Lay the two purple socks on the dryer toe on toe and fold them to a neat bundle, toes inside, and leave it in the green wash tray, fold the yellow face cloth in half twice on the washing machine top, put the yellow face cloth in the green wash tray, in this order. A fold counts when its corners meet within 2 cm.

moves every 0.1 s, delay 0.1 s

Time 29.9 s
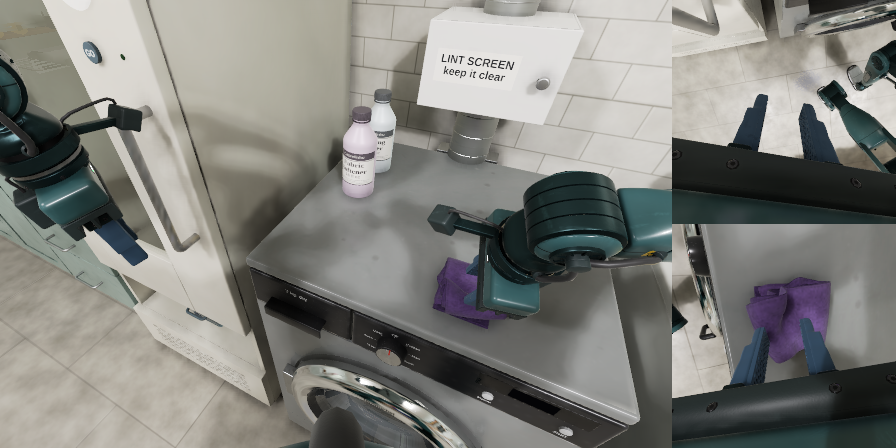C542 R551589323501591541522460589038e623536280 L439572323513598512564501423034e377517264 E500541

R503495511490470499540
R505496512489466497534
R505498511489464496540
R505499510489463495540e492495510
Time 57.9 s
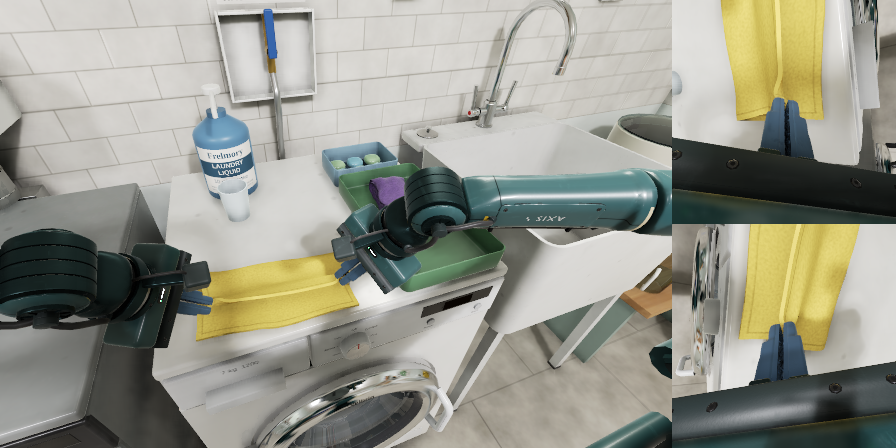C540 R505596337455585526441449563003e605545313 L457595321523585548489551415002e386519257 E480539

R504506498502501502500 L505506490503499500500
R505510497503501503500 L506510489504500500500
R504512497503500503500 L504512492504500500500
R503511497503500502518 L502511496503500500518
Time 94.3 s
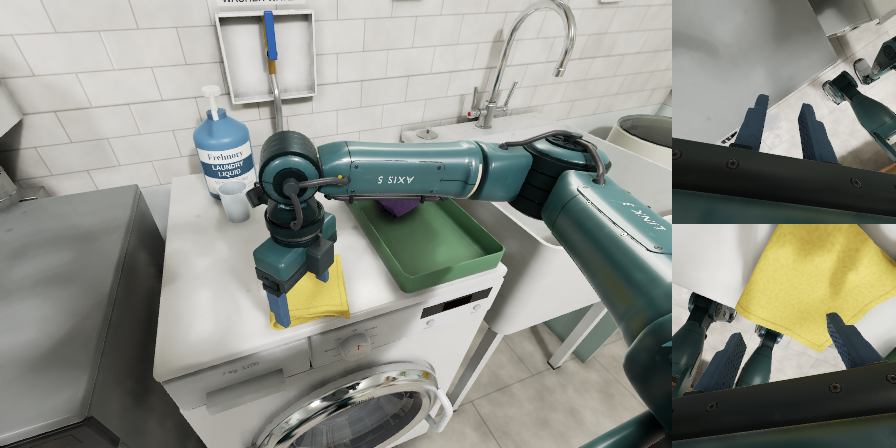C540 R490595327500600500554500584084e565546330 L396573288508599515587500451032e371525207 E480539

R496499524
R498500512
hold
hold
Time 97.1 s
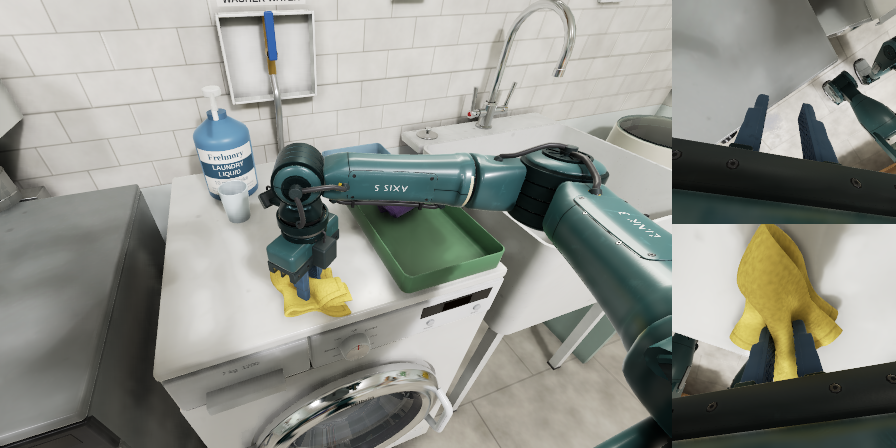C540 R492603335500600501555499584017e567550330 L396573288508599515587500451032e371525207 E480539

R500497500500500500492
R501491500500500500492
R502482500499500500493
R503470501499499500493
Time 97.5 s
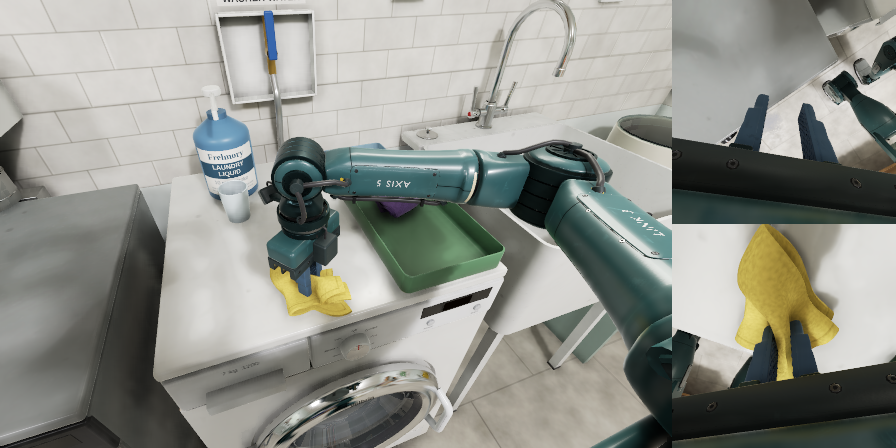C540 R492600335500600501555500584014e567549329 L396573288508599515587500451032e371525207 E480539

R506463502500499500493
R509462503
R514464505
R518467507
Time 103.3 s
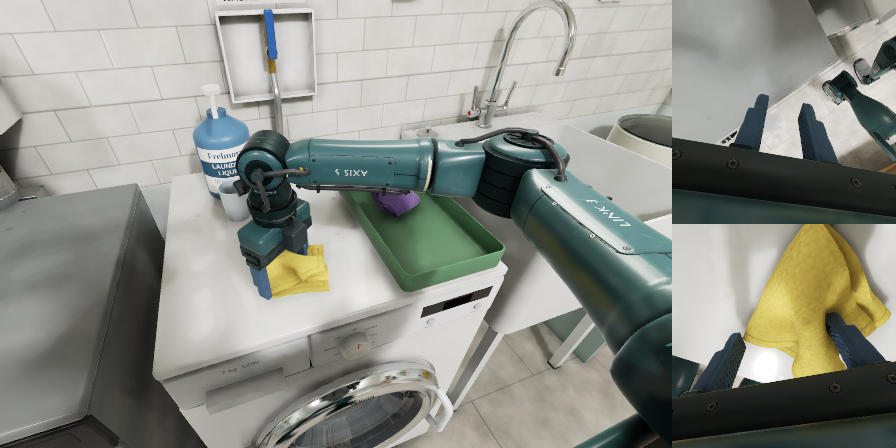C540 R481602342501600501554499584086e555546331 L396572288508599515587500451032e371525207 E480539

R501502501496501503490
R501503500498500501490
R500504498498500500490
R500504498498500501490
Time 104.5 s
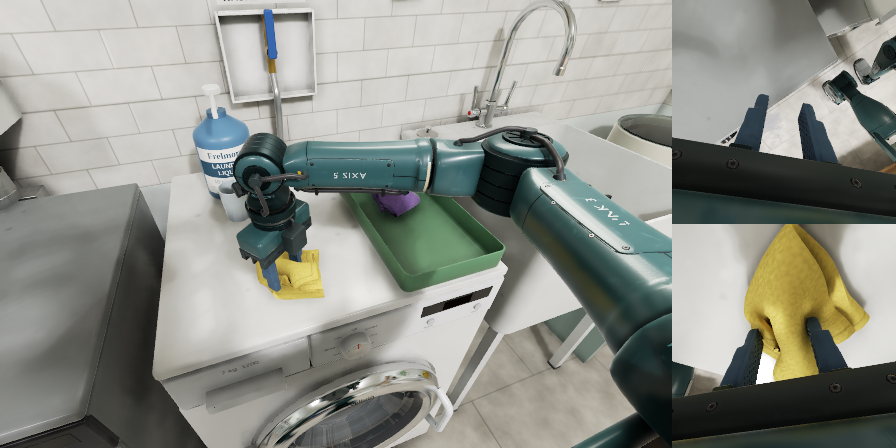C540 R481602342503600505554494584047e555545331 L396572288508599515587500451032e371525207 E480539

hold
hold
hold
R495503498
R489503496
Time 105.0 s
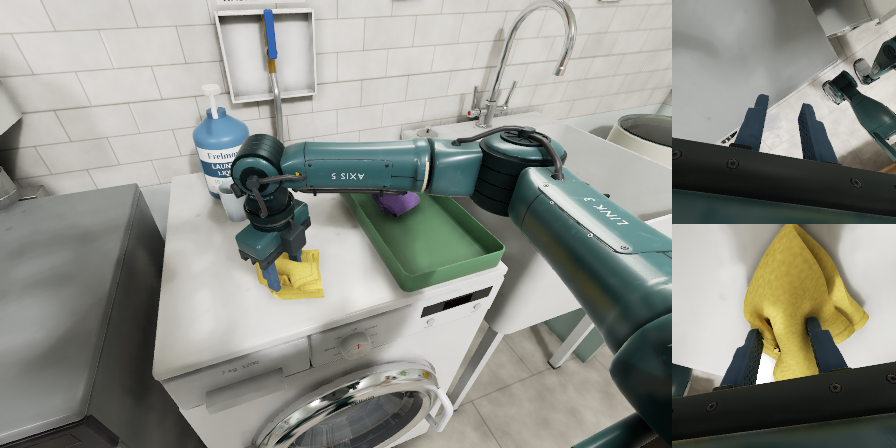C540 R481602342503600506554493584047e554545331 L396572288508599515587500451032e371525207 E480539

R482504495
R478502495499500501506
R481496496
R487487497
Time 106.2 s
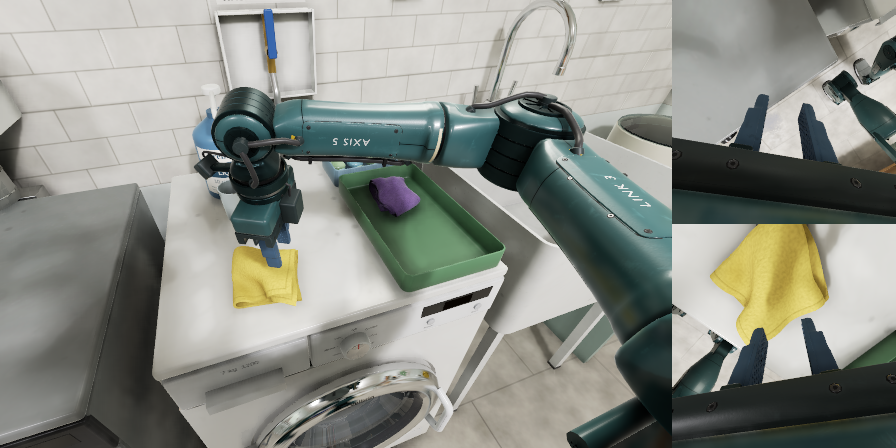C540 R482586340501599517512483598037e556536331 L396572288508599515587500451032e371525207 E480539

R516498501509463502500e536498496
R514498500509463503500e538498493 Le500497500
R512500500508462504500
R510501501507462505500
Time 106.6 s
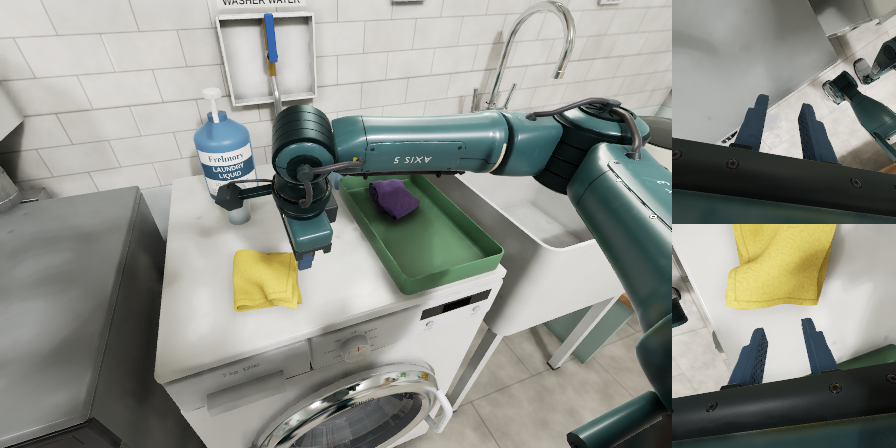C540 R489586340486595528459468586037e572537329 L396574288508599515587500451032e371525207 E480539

R508501501507462507500
R507505501506463508500
R506508501504462509500
R505510501503462509500
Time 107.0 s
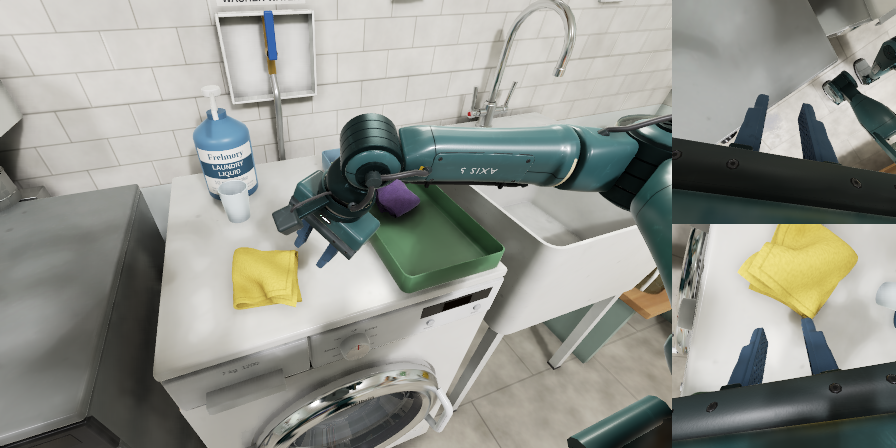C540 R493586341462589524424455547037e589540323 L396573288508599515587500451032e371525207 E480539

R504513501502462510500
R503514501501464510500
R502512501500470509500e503509497
R501508500500479506500
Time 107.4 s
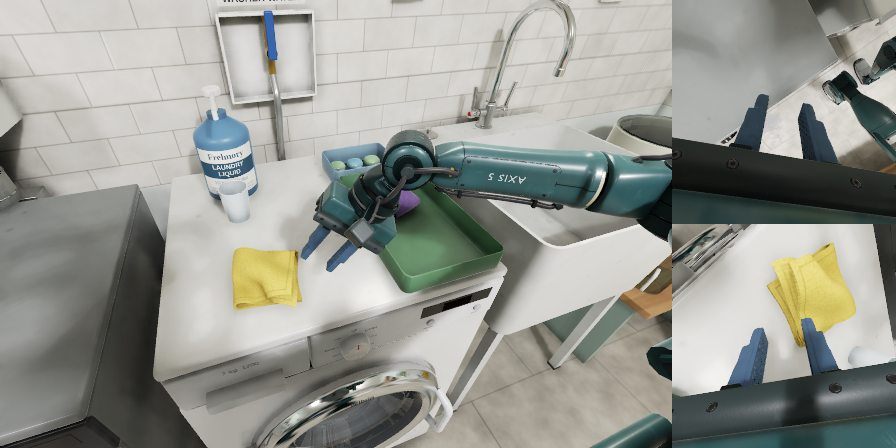C540 R495591341445583503417444506037e598547318 L396573288508599515587500451032e371525207 E480539

R500505500501488503500
hold
R500500500500499500500
hold
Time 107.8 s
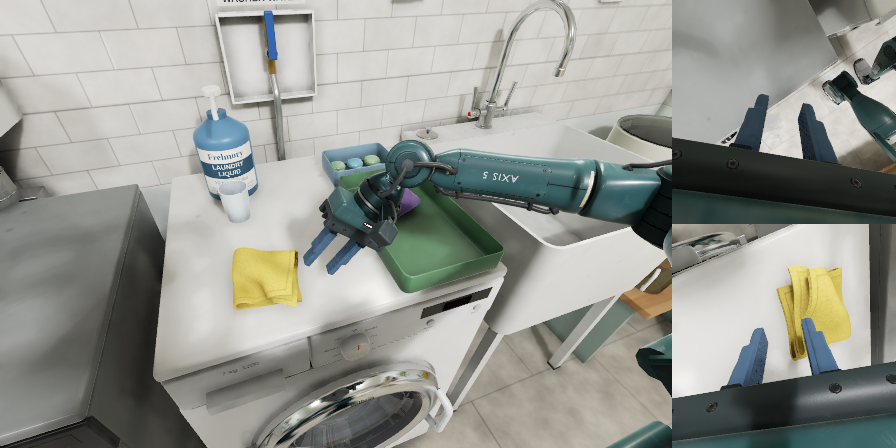C540 R495595341440579488423438484037e598548318 L396573288508599515587500451032e371525207 E480539

hold
R499502497498500507516
R496503493497500515500
R491505489495500523500
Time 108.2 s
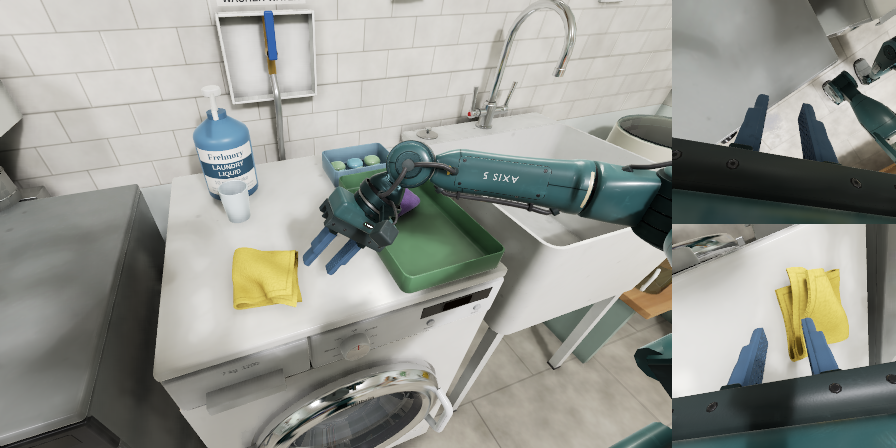C540 R495595341437576486426435484041e599549317 L396573288508599515587500451032e372525207 E480539

R485505487494500526500
R481506490496501518500
R479505493499501508500
R478503494
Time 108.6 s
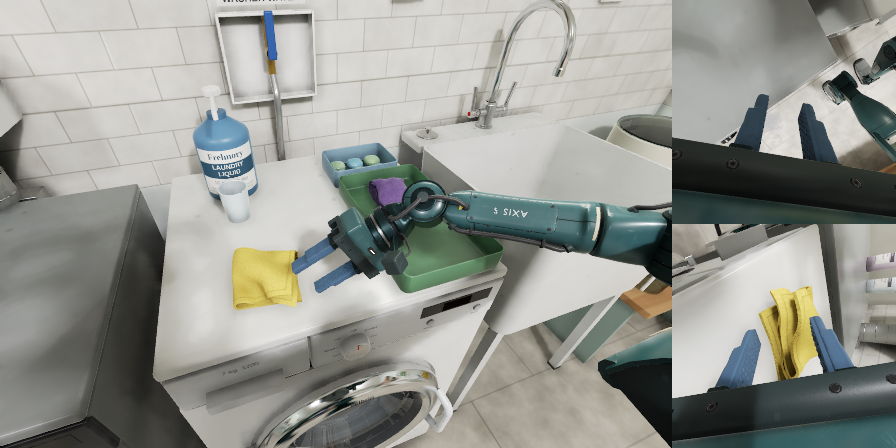C540 R489597336416552482449415490053e602559312 L396573288508599515587500451032e371525207 E480539

R480502495
R485500497
R490500498
R495500499
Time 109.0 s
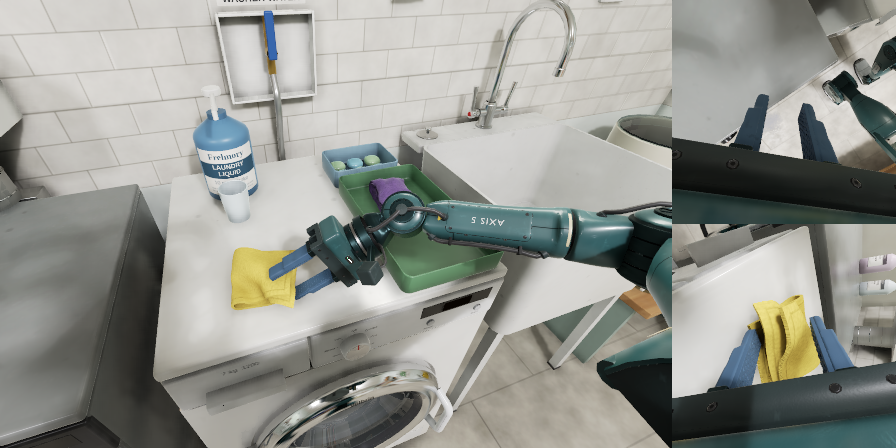C540 R481598334415550482451413490053e597561315 L396573288508599515587500451032e371525207 E480539

hold
hold
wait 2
R502498500499504504500
R504496501499508507500
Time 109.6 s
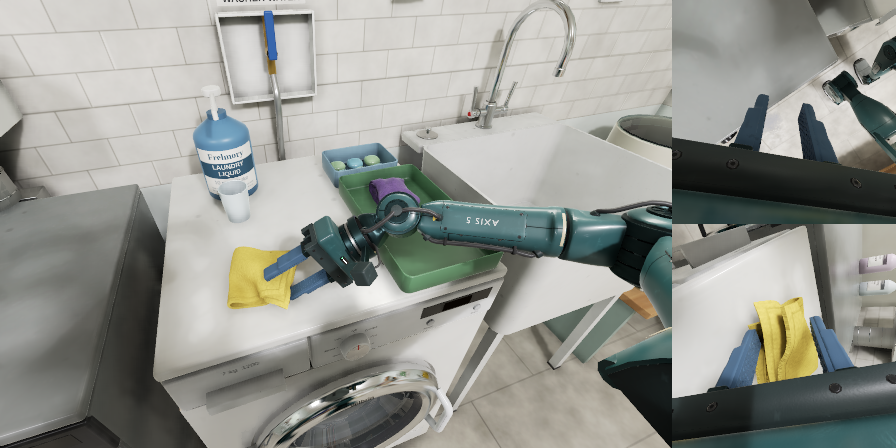C540 R480598334415550483451413490053e596561316 L396573288508599515587500451032e371525207 E480539

R502497501499509507500
R498498501499508505500
R495500500500505503500
R494501499500502501500
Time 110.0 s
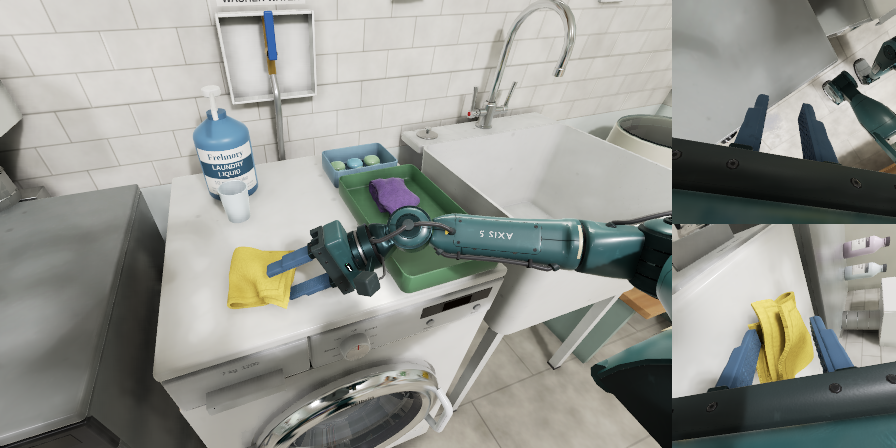C540 R480597334410542491458409496053e600562312 L396573288508599515587500451032e371525207 E480539

R492502498
R492502499e493497506
hold
R499500501
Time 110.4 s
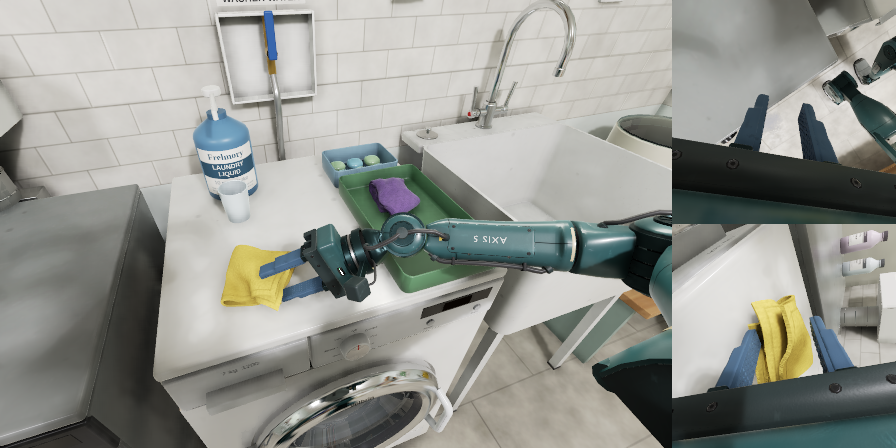C540 R477597333409541494459409497053e598562314 L396573288508599515587500451032e371525207 E480539

hold
hold
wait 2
R500498500500501500500
R500495500500503500500
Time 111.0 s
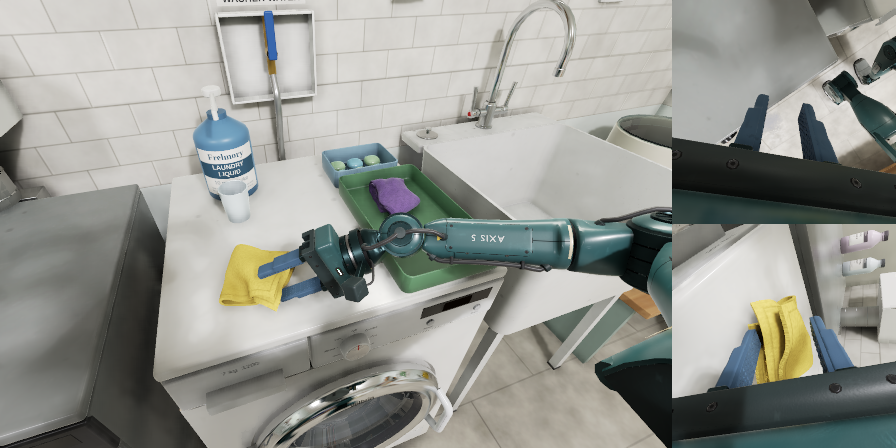C540 R477597333409541494459409497053e598562314 L396573288508599515587500451032e371525207 E480539

R500493500500505500500
R500492499500505500500
R500491499500504500500
R498491499
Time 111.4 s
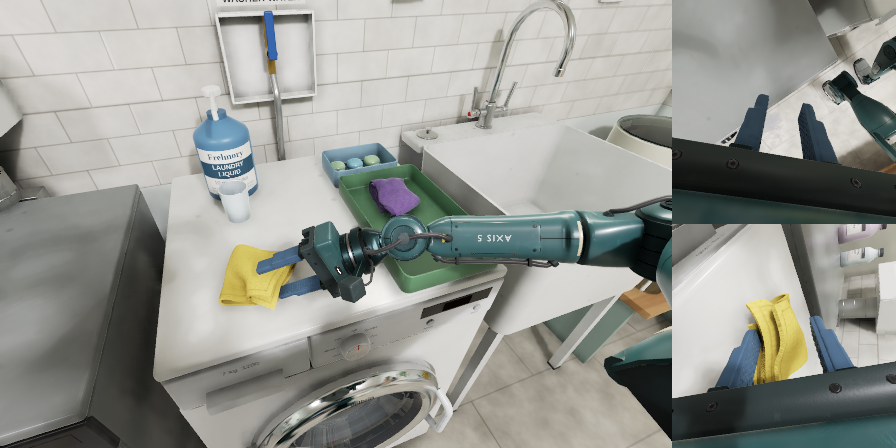C540 R477595333409541499459409500053e599558315 L396573288508599515587500451032e371525207 E480539

R496495500
R494500500
R494501501
R495501501
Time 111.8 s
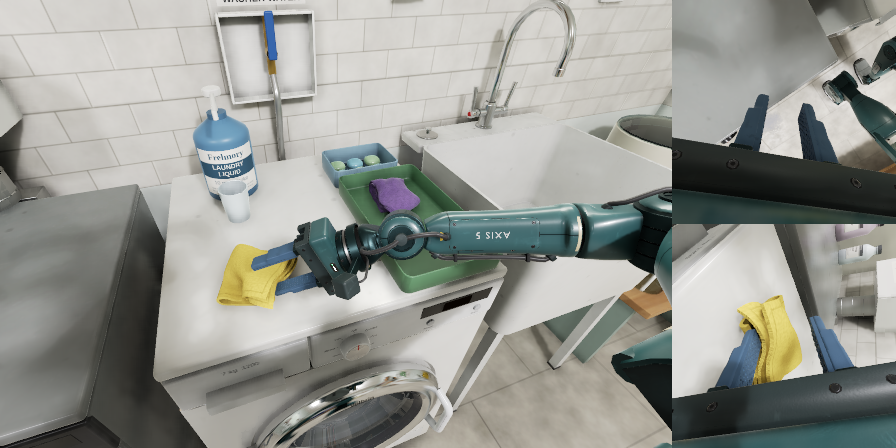C540 R475592333409541501459409500053e598556316 L396573288508599515587500451032e371525207 E480539

hold
hold
hold
R501502500500500500488
R501504500500500500475
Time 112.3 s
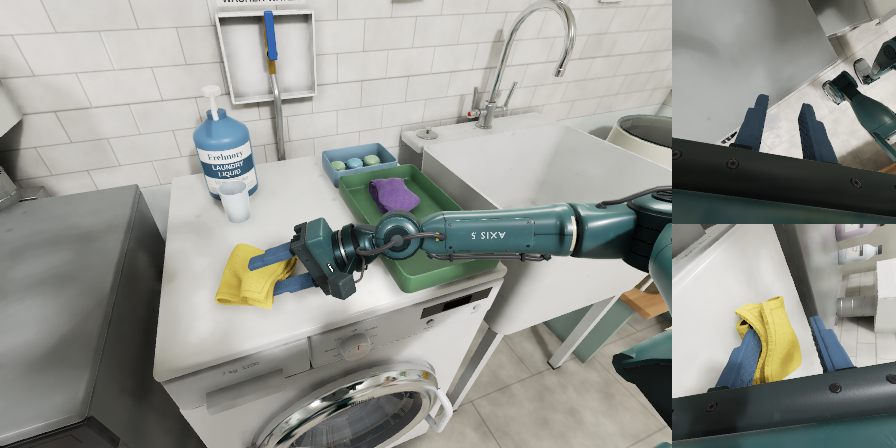C540 R474593333409541501459409500053e596556317 L396573288508599515587500451032e371525207 E480539

R502506501
R503506500500500500472
R503506500
R503505500500500500475
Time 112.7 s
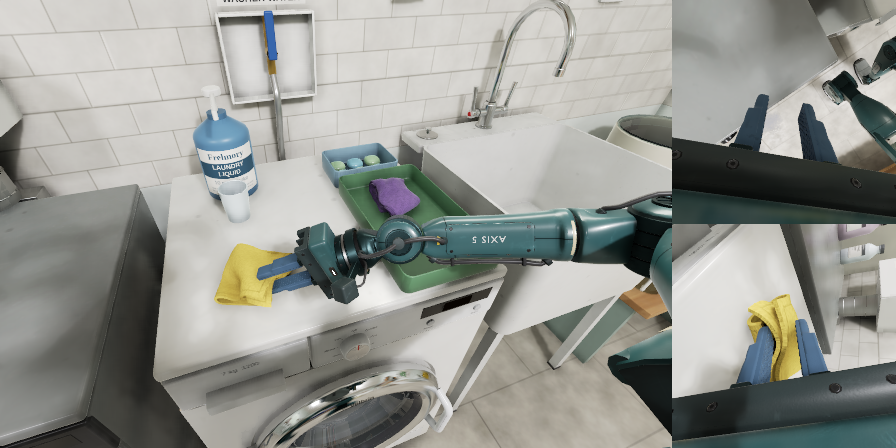C540 R475595333409541501459409500021e597557316 L396573288508599515587500451032e371525207 E480539

R503505500
R502504500
R501502500
hold
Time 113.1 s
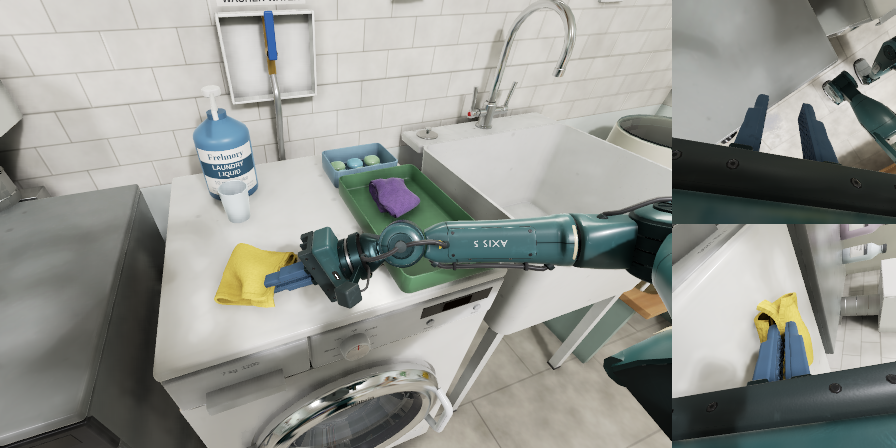C540 R476597334409541501459409500005e598559315 L396573288508599515587500451032e371525207 E480539

hold
R499495500500501496500
R498489500500503491500
R497483500500504485500
R495480500499505481500
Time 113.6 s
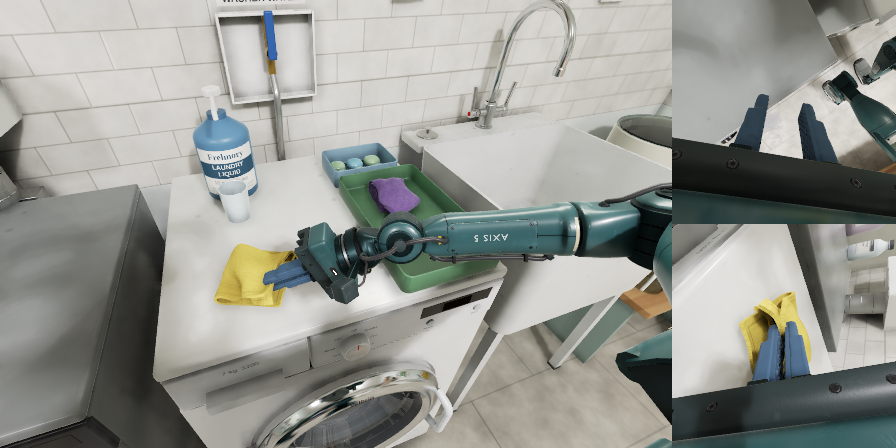C540 R476596333410544502456410501005e597553317 L396573288508599515587500451032e371525207 E480539

R492479501498504479500
R489479501499501479500
R486481501499500480500
R484483501499500482500
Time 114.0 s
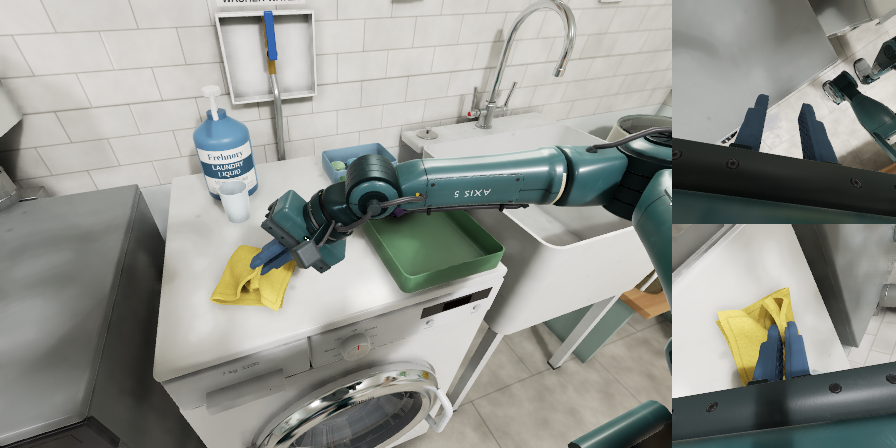C540 R472586334429570505430429505005e586541324 L396573288508599515587500451032e371525207 E480539

R486487501499500485500
R490491500499500489500e474481505
R495496500
R499498500500500498500
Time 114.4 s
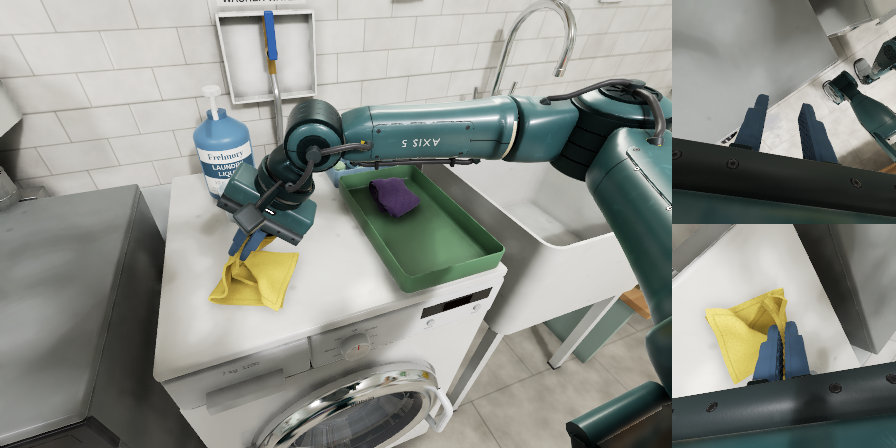C540 R466580334446584504416446506005e571531329 L396573288508599515587500451032e372524207 E480539

hold
R500500500
hold
hold
hold
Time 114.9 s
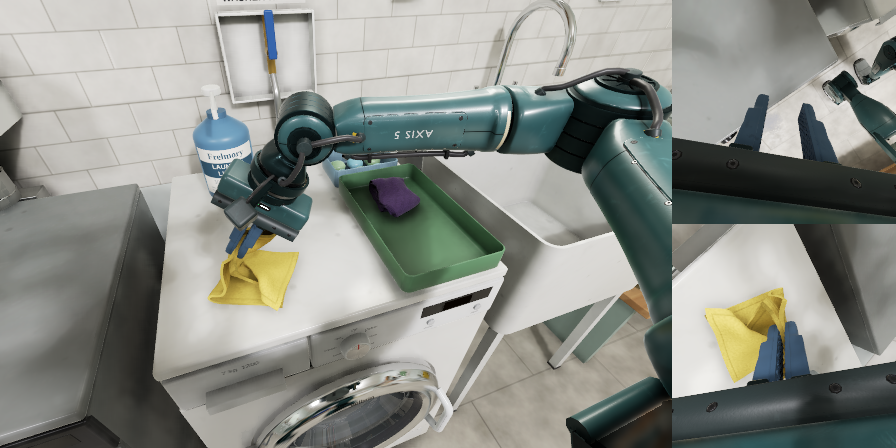C540 R466579334447585504415447506005e570530329 L396573288508599515587500451032e371524207 E480539

R500501501
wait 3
R499500500
R495498500500500497500
R490497501499500493500
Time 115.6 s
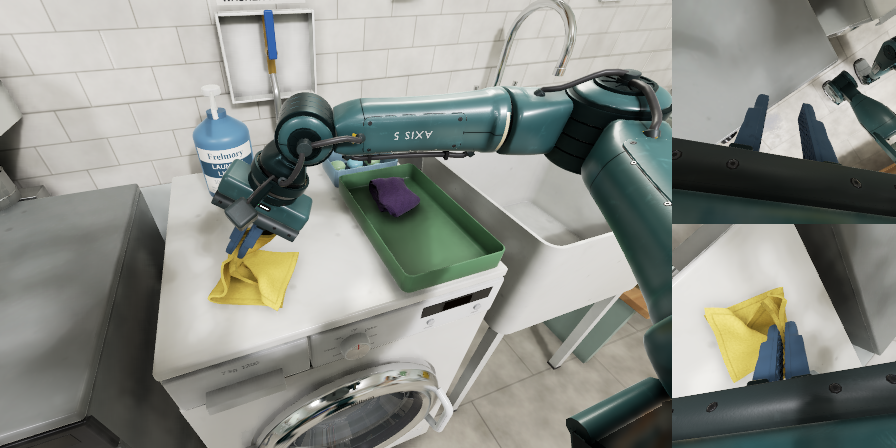C540 R466579334447585504415447506005e570530329 L396573288508599515587500451032e371524207 E480539

R484495502499500489500
R480495503499500487500
R478495503500500486500
R478497504500500486500
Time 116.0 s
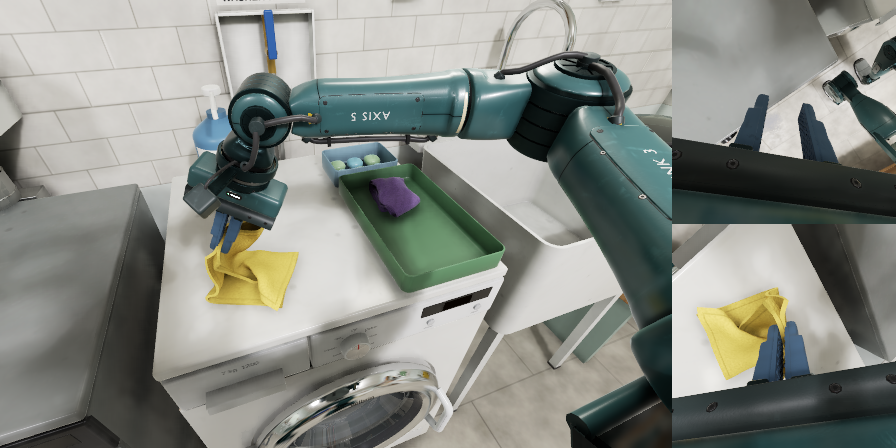C540 R460578335458590503410457507005e557526330 L396573288508599515587500451032e371524207 E480539

R477499504499500486500
R477501504499500486500
R477502504500500486500
R477503505500500486500
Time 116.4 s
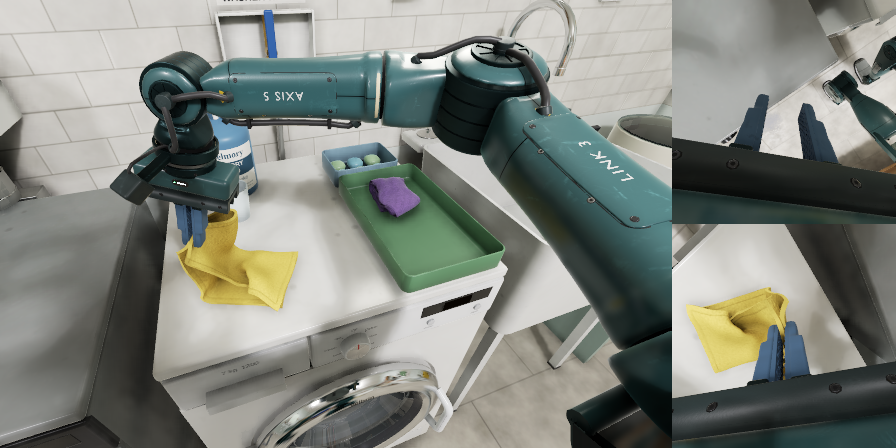C540 R450577337480598501402480507005e536523327 L396573288508599515587500451032e371524207 E480539

R477505505499500486500
R478507505500500487500
R483507505500500490500
R488505503500500493500
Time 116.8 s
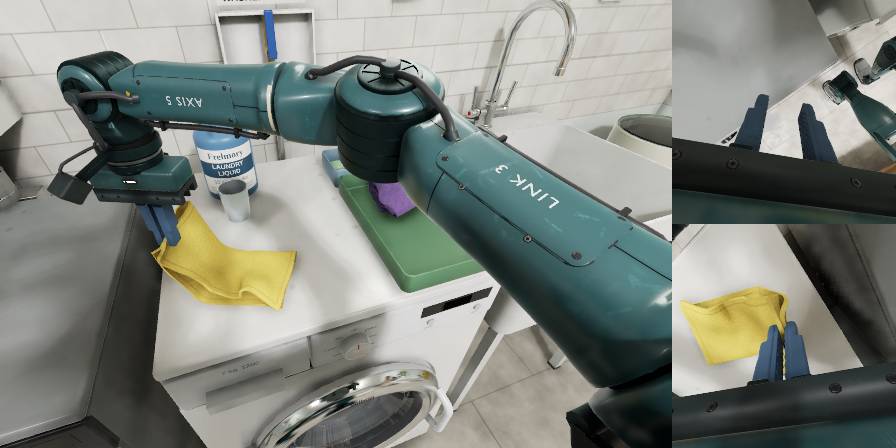C540 R440580339501600500400501507005e511525316 L396573288508599515587500451032e371524207 E480539

hold
hold
hold
R500500501
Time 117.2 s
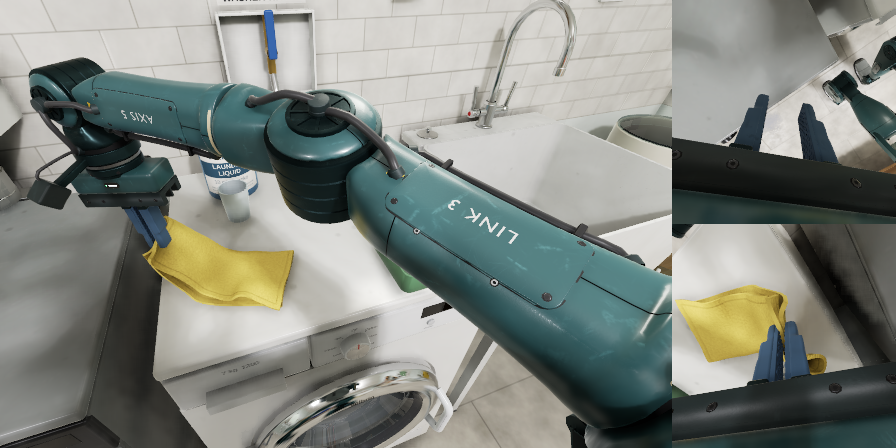C540 R437581339507600499401507507005e501528308 L396573288508599515587500451032e371524207 E480539

hold
hold
hold
hold
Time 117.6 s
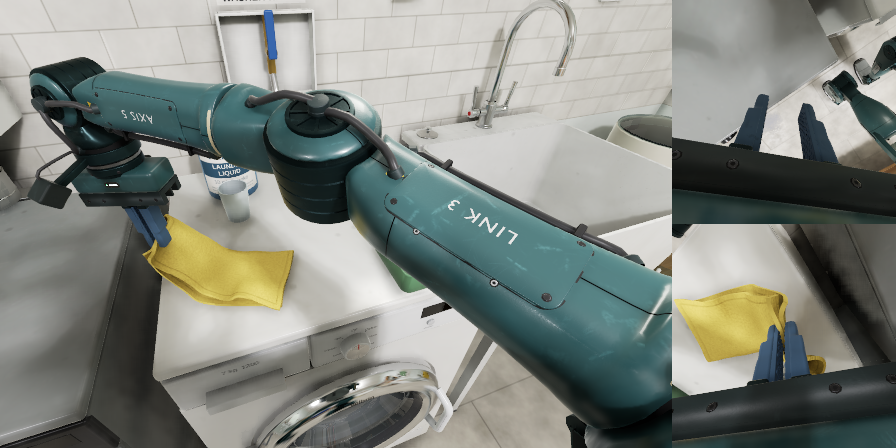C540 R437581339507600499401507507005e501529308 L396573288508599515587500451032e371524207 E480539

hold
hold
hold
hold
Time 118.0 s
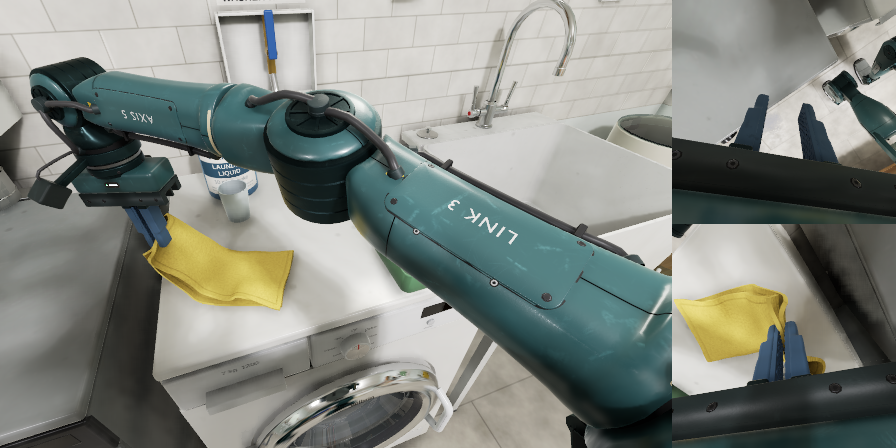C540 R437581339507600499401507507005e501529308 L396573288508599515587500451032e371524207 E480539

hold
R507497500500501503500
R515495500501501507500
R522494501501501511500
R526495499500501513500
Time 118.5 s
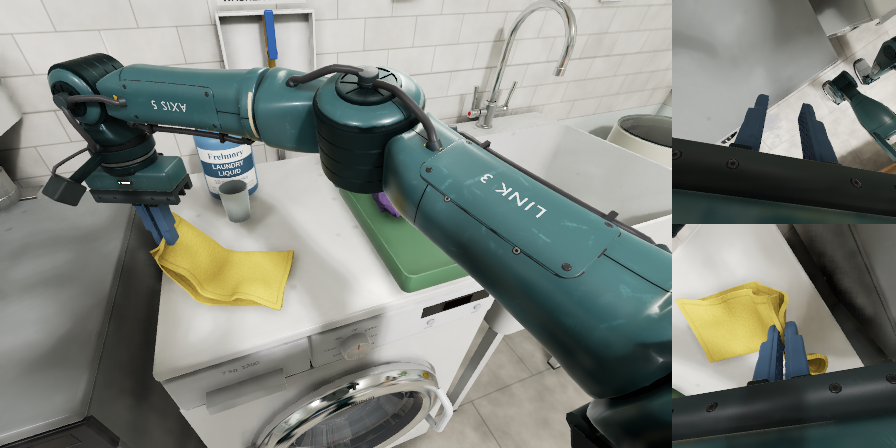C540 R441580340500600501400500508005e510526315 L396573288508599515587500451032e371524207 E480539

R529496499500501515500
R532500498501501517500
R533506498501501518500
R532512498501501517500e566509510
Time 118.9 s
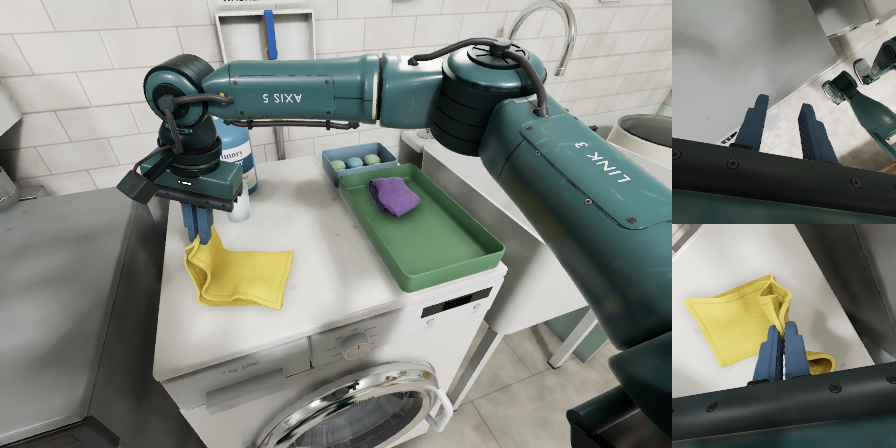C540 R454579339476597503403476509005e538523327 L396573288508599515587500451032e371524207 E480539

R529516497501501516500
R525518497501501514500
R521520498501501512500
R518521499501501510500
